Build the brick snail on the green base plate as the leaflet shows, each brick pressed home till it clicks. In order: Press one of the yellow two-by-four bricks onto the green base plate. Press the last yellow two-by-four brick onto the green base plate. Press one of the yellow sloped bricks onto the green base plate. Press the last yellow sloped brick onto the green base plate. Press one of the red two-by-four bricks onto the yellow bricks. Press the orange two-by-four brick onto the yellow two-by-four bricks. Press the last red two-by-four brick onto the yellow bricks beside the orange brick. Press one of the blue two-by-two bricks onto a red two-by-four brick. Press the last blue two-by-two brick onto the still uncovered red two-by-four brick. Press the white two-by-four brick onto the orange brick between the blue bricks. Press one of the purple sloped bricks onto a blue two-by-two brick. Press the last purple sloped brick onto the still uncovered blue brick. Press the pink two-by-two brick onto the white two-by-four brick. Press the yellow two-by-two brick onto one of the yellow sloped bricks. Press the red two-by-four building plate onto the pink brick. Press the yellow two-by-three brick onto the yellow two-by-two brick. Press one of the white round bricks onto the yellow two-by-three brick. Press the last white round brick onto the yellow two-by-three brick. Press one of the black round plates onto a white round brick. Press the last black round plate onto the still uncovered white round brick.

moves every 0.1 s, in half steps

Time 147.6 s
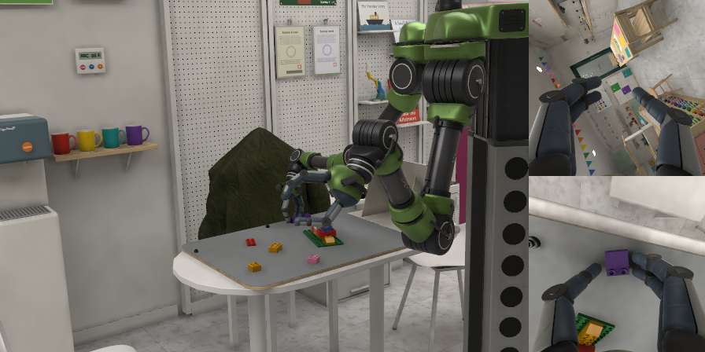C511 R523661836500600500562500578043t500469645i512529647m488529647e586592781 L514574543408529474538584461043t500530645i512471646m488471646e598609602

hold
hold
Rt500508500i500491500m500491500
Rt500502500i500498500m500498500
Rt500508498i500494498m500494498
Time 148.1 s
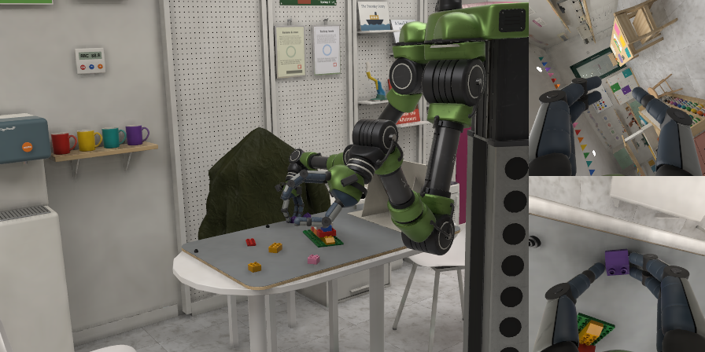C511 R523661835500600500562500578034t500473645i512525647m488525647e586592781 L514574543408529474538584461043t500530645i512471646m488471646e598609602

Rt500505500i500494500m500495500
Ri500495500
Rt500498501i500501501m500500501
Rt500505498i500497499m500497499
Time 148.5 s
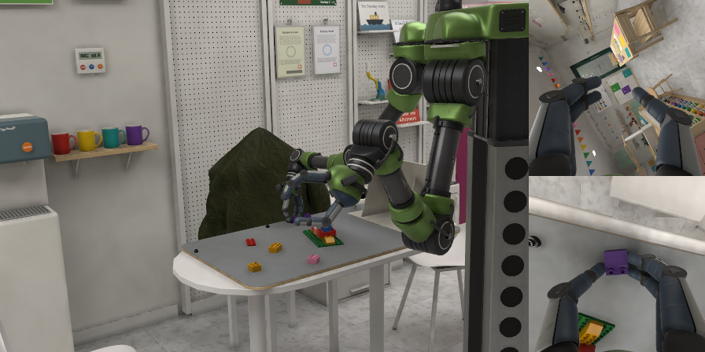C511 R523661836500600500562500578030t500476646i512523647m488523647e586592781 L514574543408529474538584461043t500530645i512471646m488471646e598609602

Rt500512495i500492497m500492497
Rt500517494i500488496m500488496
Ri500488496
R503486493t500515495i500487496m500487496
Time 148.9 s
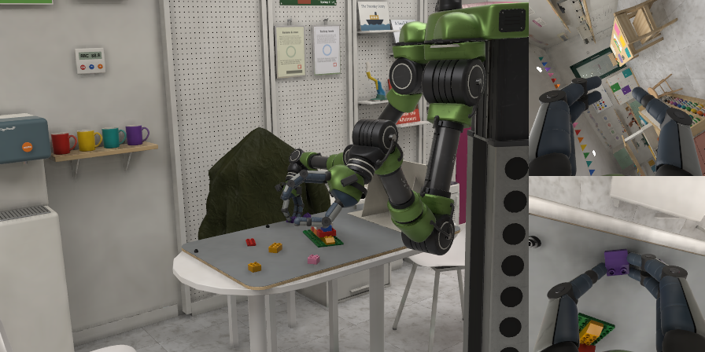C511 R523661835500600500562500578026t500479644i512522646m488522646e586592781 L514574543408529474538584461043t500530645i512471646m488471646e598609602

R509464483500502500500
R517444462500510500500
R531434435500522500500
R542436411501532497500
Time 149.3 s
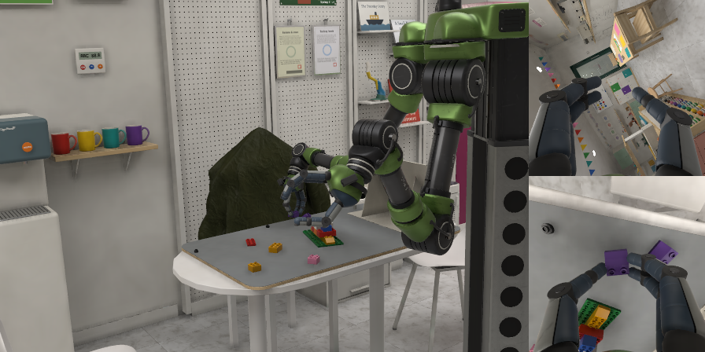C511 R526653829500600501568500573026t500479644i512522646m488522646e589597775 L514574543408529474538584461043t500530645i512471646m488471646e598609602

R547442397501538497500
R551450387501540497500
R551458383499540498500
R552466382499540498500
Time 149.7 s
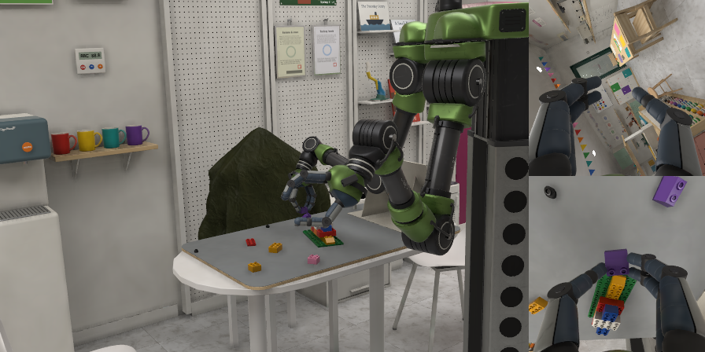C511 R534645811501600501582498557026t500479644i512522646m488522646e600607758 L514574543408529474538584461043t500530645i512471646m488471646e598609602

R552470382499540498500
R552472382499542498500
R553474384499542498500
R550482390499538498500
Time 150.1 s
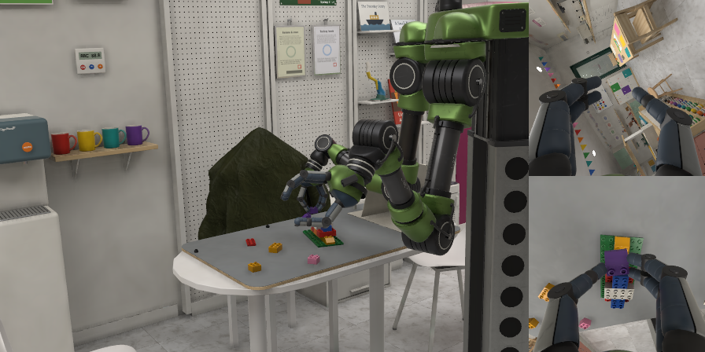C511 R542640792503600501593497536026t500479644i512522646m488522646e613612742 L514574543408529474538584461043t500530645i512471646m488471646e598609602

R543496404499534498500
R533504431499526498500
R520504460
hold
